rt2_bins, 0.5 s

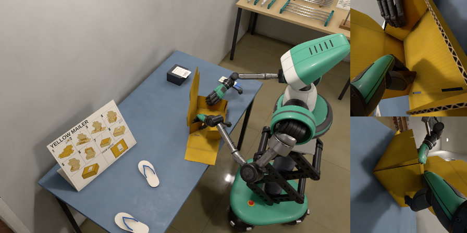R 507 -135 46, 63 32 -71, -13 94 30, 14, tips 13 39 121, 21 67 124, 3 68 125, -13 69 122, -28 70 109. L 508 76 28, 36 16 -92, -44 90 -2, 0, tips 18 -45 123, 17 -57 126, 2 -51 124, -13 -47 121, -27 -49 109. Base. Camera 207 1252 1462, 24 -62 -74, -93 -37 0

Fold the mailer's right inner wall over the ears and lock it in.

0 128 129 120 106 126 128 255 128 128 128 128 128 128 128 128 128 128 128 128 128 129 129 128 128 128 128 127 128 255 127 128 129 128 129 127 128 128 128 128 127 128 128 128 128 128 128 128
